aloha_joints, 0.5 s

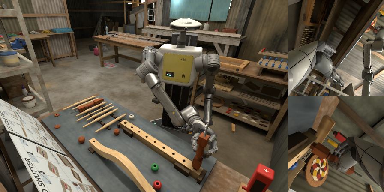R joints 98 5 -118 66 -8 -55 51, 784 230 906, 98 -19 0, 19 98 0, 21, tips 16 32 134, 26 69 135, 7 69 135, -12 47 60. L joints -40 10 -5 101 142 -62 18, 259 139 634, 32 -56 77, -84 22 50, 104, tips 9 10 133, 25 -112 135, 6 -113 135, -11 -113 131. Torso joints 570. Base. Camera 1268 165 1395, -82 -30 -49, -36 93 2
[-0.694, 0.170, -0.091, 1.767, 2.486, -1.075, 0.312, 1.00, 0.009, 0.010, 0.133, 0.025, -0.112, 0.135, 0.006, -0.113, 0.135, -0.011, -0.113, 0.131, 1.706, 0.085, -2.066, 1.147, -0.132, -0.967, 0.894, 0.20, 0.016, 0.032, 0.134, 0.026, 0.069, 0.135, 0.007, 0.069, 0.135, -0.012, 0.047, 0.060, 0.570, 0.000, 0.000, 0.000]

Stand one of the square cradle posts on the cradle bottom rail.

[-0.693, 0.169, -0.091, 1.765, 2.486, -1.076, 0.312, 1.00, 0.009, 0.010, 0.133, 0.025, -0.112, 0.135, 0.006, -0.113, 0.135, -0.011, -0.113, 0.131, 1.681, 0.070, -2.072, 1.120, -0.149, -0.965, 0.902, 0.06, 0.020, 0.060, 0.123, 0.024, 0.055, 0.130, 0.006, 0.054, 0.129, -0.012, 0.047, 0.060, 0.570, 0.000, 0.000, 0.000]
